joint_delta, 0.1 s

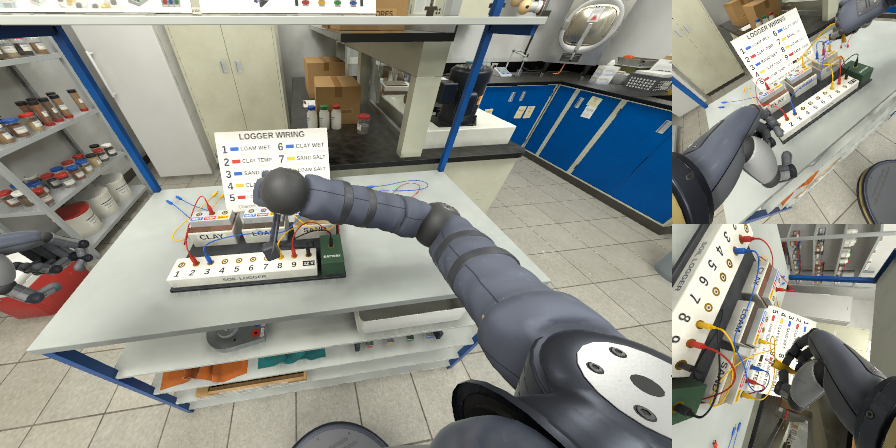R joints 71 25 -64 113 24 -95 2, 592 -89 237, 55 -53 -65, 68 73 -3, 0, tips 17 36 106, 19 56 108, 7 45 62, -10 43 56, -22 42 51. L joints 98 76 -88 102 115 -63 0, 499 298 243, -17 -30 -94, -86 51 -1, 14, tips 17 -27 107, 17 -68 108, 6 -43 74, -10 -41 66, -21 -39 60. Torso joints 712. Base. Head -22 42. Camera 128 -32 570, 69 -28 -67, -38 -92 0

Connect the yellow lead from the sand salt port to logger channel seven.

R491468459478437499517500t503516492i504483488m500499501r500499501l500500500 L499500500498501500498501t500500500m500500500l501500500 B500500500 E501500
